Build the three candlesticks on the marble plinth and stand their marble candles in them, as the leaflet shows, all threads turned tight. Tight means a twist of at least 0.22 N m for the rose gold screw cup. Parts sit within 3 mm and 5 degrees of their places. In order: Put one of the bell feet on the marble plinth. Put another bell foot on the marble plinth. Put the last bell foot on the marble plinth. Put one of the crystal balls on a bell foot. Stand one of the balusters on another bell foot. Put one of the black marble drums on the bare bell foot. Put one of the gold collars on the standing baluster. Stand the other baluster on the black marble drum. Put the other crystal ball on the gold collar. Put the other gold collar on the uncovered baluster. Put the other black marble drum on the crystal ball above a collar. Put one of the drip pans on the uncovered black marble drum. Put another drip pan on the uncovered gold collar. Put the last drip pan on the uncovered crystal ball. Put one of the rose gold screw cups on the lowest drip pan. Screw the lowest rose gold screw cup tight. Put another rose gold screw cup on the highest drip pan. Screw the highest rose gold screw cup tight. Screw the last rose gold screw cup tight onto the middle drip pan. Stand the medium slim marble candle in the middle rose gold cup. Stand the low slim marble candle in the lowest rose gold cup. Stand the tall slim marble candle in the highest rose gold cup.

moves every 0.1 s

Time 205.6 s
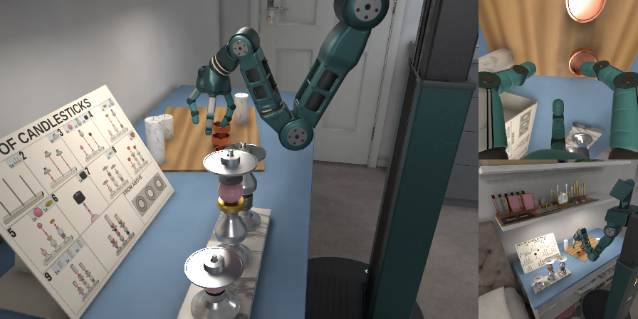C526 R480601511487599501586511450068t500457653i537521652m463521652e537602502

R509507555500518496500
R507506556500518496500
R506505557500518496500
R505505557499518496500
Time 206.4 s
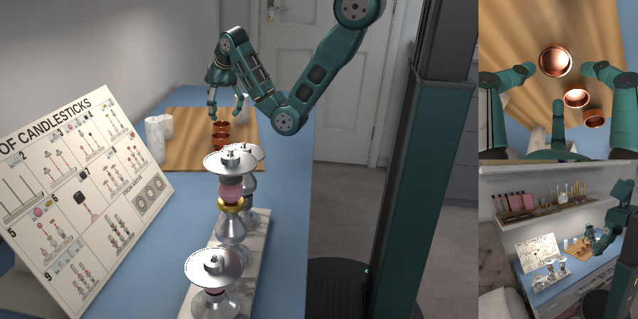C526 R485609555500600499554500416068t500457653i537521652m463521652e535599520

R500513507
hold
hold
R500500500500500500500
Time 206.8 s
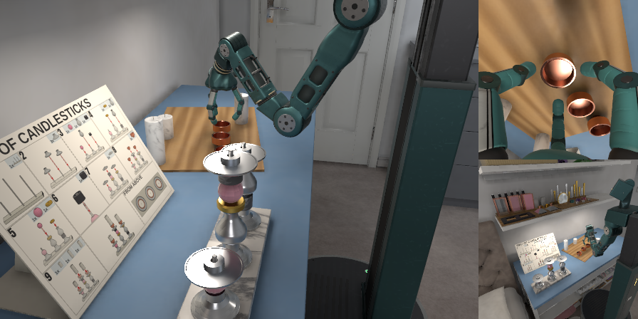C526 R485612557500600500552500415068t500457653i537521652m463521652e537600520

R500501500
R500505500
R500510500500500499500t500501500
R500516500t500504499i495497499m505497499
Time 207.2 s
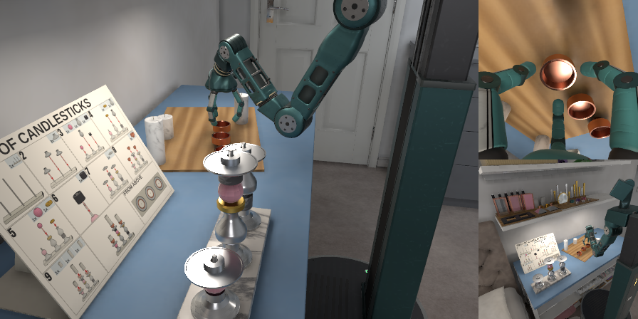C526 R485615557500600500552500415068t500457653i537521652m463521652e538601519

R499519500t500503500i498499500m502499500
R500517500t500507500i494497500m506496500
R500511500t500504500
Rt500505500
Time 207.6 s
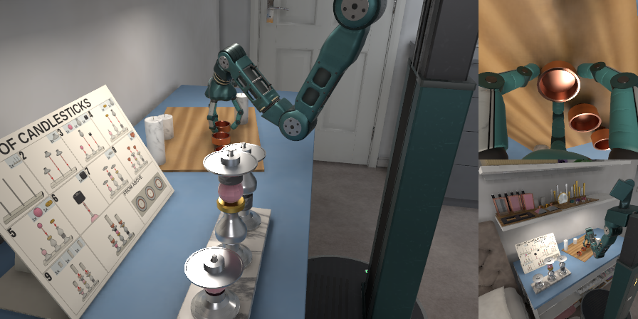C526 R485621557501600500552500415057t500464652i532518652m468518652e541602517

Rt500505500i496498500m504498500
R500500500t500502500i498499500m502499500
Rt500506498i492495498m508495498
R500498500t500510496i486492495m514492495
R500487498t500512496i484491494m516491494
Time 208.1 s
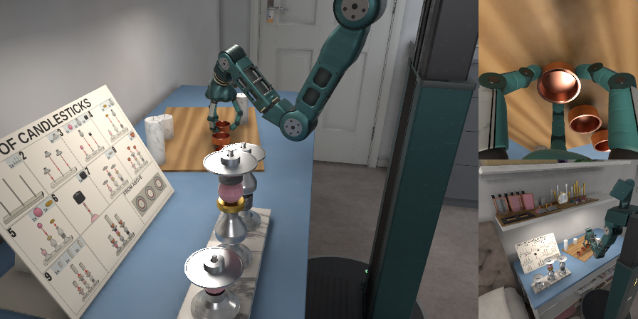C526 R485621557501600500552500415053t500466652i530518652m470517652e542602517

R499475494500498501500
R497468480501494502500
R495468466502490502500
R494474454502486503500
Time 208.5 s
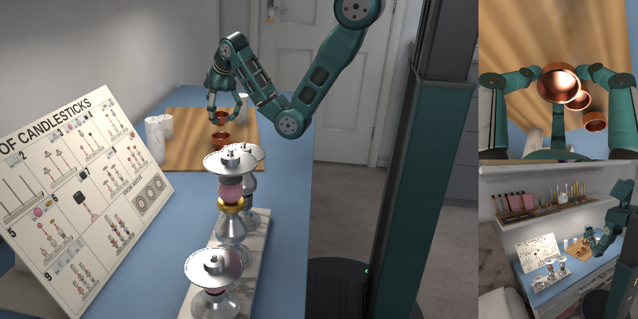C526 R484610549498600502559502419052t500466652i530517652m471517652e537601516

R493482448501484503500
R492488447501483503500
R491490448501483503500
R490491448500484503500
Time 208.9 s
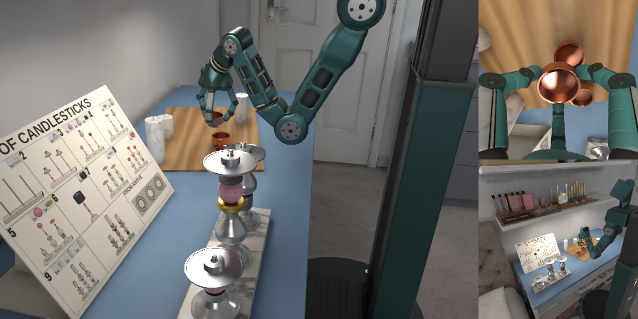C526 R481603528493600503576508436052t500466652i530517652m471517652e536601508

R489492447499484503500
R488491447499484503500
R488490447499485502500
R488490448499486501500
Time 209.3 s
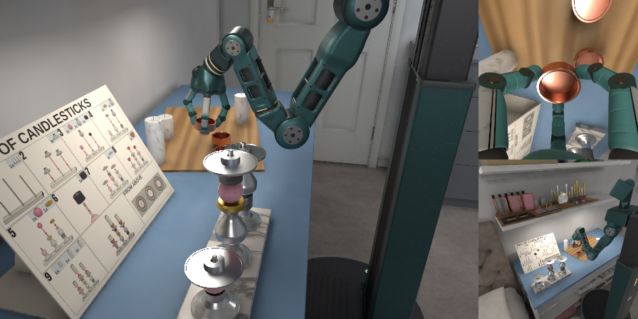C526 R476600505488599501588511454052t500466652i530517652m471517652e533600500

R487490449499486501500
R486489449499486501500
R486488447499486501500
R487488447500487500500
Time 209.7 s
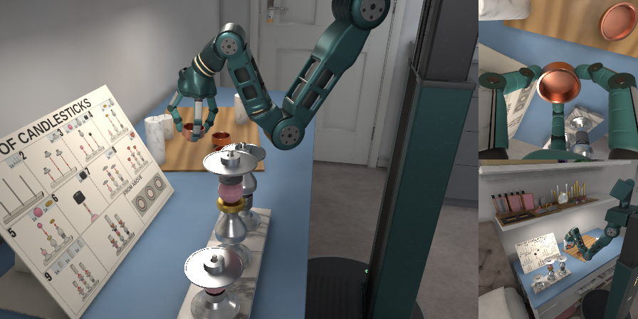C526 R470595483488599498596511473052t500466652i530517652m471517652e527596490

R488489448500487500500
R488489449500487499500
R488489449500487499500
R488488448500486499500
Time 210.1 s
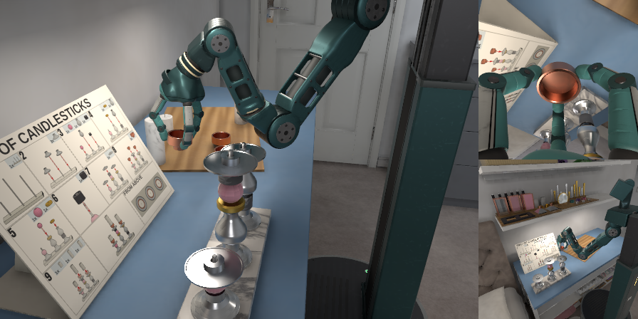C526 R465591461490599497599510492052t500466652i530517652m471517652e522590478

R489488446500486499500
R491489447500487499500
R492489447500488499500
R493489447501488499500
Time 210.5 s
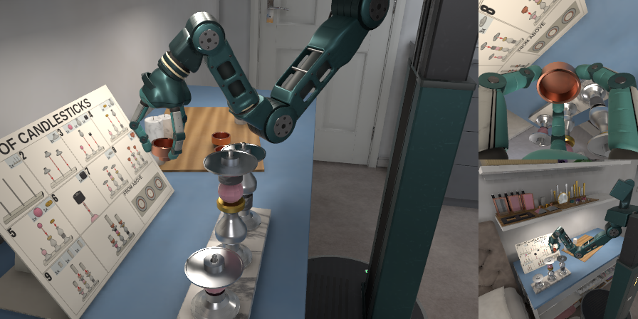C526 R461586439493600496599508511052t500466652i530517652m471517652e518581467

R495489447501487499500
R497489447501487499500
R500489447500488499500
R504489446500488499500i485492495m515493495
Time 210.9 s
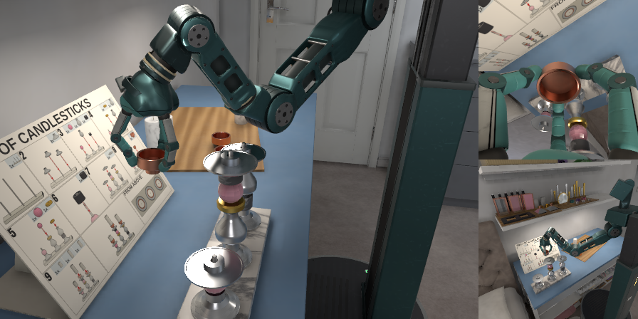C526 R460582416496600497595505529052t500466652i530517652m471517652e516570455

R508490447501488499500
R512490449501488499500m515493495
R518491451501489499500m515493495
R525493454500489499500m515493495
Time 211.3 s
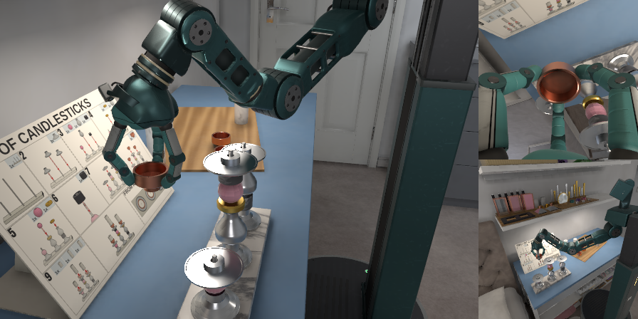C526 R465578394498600499589502545052t500466652i530517652m471517652e518558444

R531495457500488499500m515493495
R537499460500488499500m515493495
R540503463501489499500m515493495
R540512470501491500500m515493495
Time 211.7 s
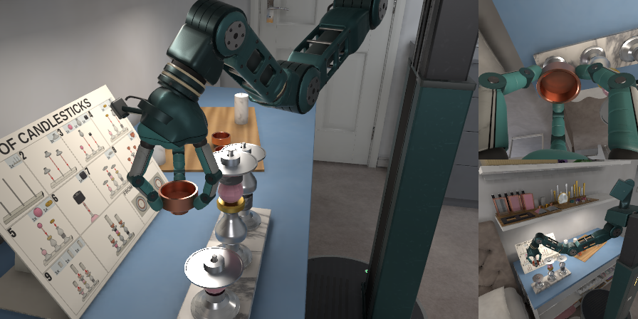C526 R480578377500600500580500560052t500466652i530517652m471517652e526553435

R536520477500492500500i485492495m515493495
R524525486i485492495m515493495
R512523494499498500500i485492495m515493495
R504514499500499500500i485492495m515493495
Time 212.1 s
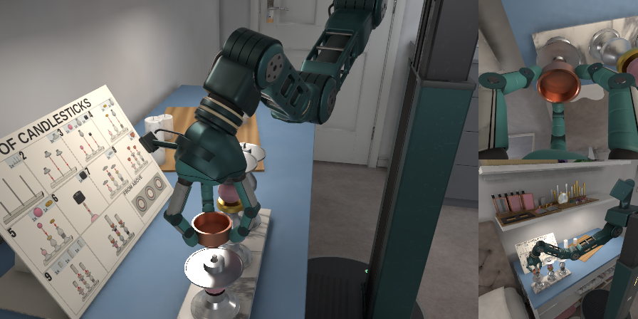C526 R491587370500600500575500566052t500466652i530517652m471517652e533558434

Ri485492495m515493495
R500500500i485492495m515493495
Ri485492495m515493495
Ri485492495m515493495
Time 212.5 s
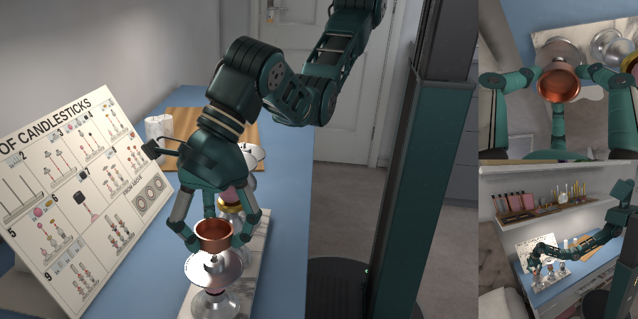C526 R491588370500600501575500566052t500466652i530517652m471517652e533559434

R500502501499500499500i485492495m515493495
R500504501i485492495m515493495
R500505500i485492495m515493495
R500505500i485492495m515493495
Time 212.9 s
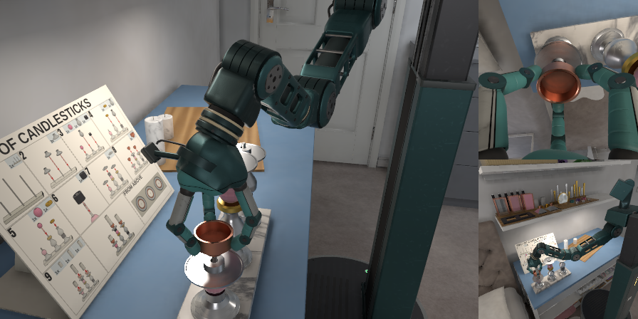C526 R491590370501600500575500566052t500466652i530517652m471517652e533560435

R500505500i485492495m515493495
R500505500i485492495m515493495
R500506500i485492495m515494495
R500505501i485492495m516494495
